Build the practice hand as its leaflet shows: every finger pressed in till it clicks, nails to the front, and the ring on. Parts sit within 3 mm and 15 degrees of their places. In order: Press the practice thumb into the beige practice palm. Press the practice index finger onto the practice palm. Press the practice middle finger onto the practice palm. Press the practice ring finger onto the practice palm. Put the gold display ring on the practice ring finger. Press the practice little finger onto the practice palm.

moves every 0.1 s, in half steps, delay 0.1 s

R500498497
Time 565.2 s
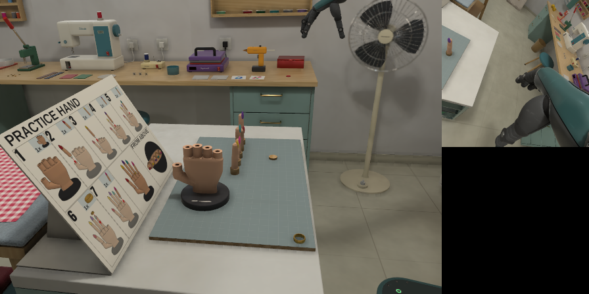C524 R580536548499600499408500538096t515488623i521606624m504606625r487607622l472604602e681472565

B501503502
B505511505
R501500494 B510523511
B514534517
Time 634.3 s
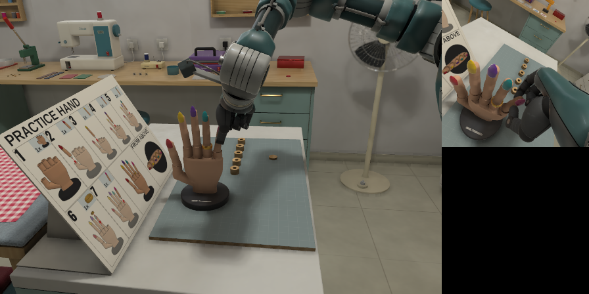C524 R497574432477597506512496599003t518533607i518558609m506545563r490543556l478542551e542501469

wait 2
R503496497t501511494i502489493
R503498497t500499500i500499500
Ri500501500
Rt500498500i499502500
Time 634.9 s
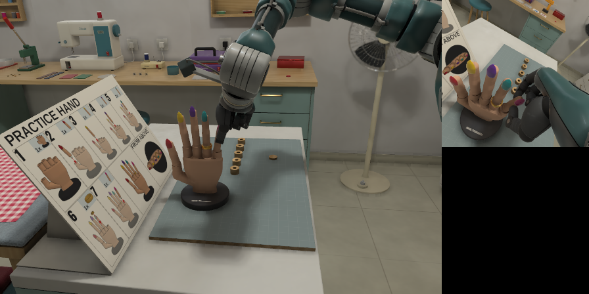C524 R497574432477597507512496599004t518533607i519558609m506545563r490543556l478542551e542501469

R500494497t500498500i499502499
R502490499t501497500i500502499e503490497
R503476497t499492500i499510499m500499504r500498503l501498502e508472494
R503462497t499489500i499513499m500499506r500499503l501498503e512458490
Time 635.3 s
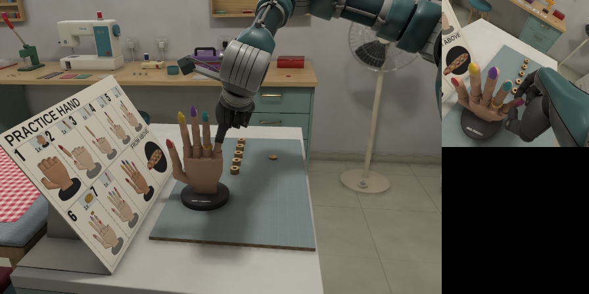C524 R497573432477597506512496599008t518530607i518561609m506545563r490543556l478542551e542499469

R502442496t497487502i498516500m500500506r500498507l501498506e518454493
R504430499t497485510i498516508m500500506e522454498
R516420500t497490508i498511508m500499505r500500503e532438497
R531420500t499496503m500499504r500500502l500500502e543424493
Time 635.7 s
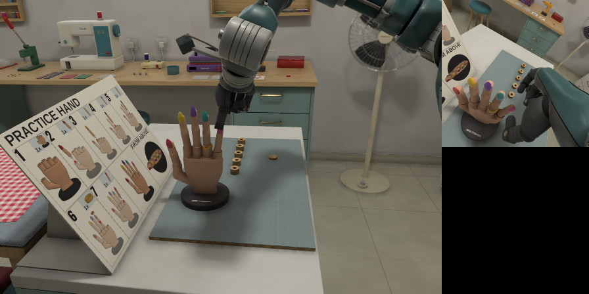C524 R497562432476597506512496599032t516515611i516579611m506544570r490541563l479539557e546490468

R547432500t500499500m500500502r500500502l500500502e547426494
R552450501e547438497
R543470501e536456496
R530484501e523472496
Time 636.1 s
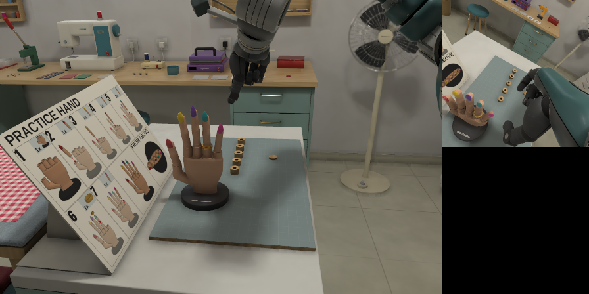C524 R506548432476597506512497599039t515510615i515585616m506543574r490541565l479539559e556475467

R516494500e512486498
R506498498
hold
hold
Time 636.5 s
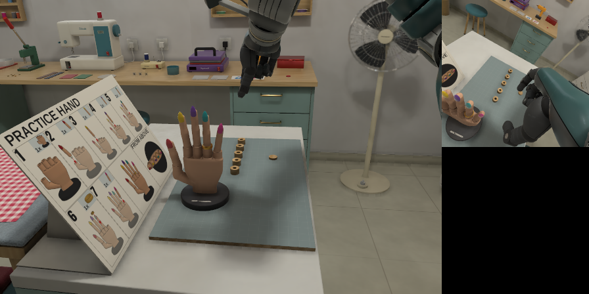C524 R509546433476597506512497599040t515509615i515585616m506544574r490541565l479539559e559471467

hold
hold
hold
hold
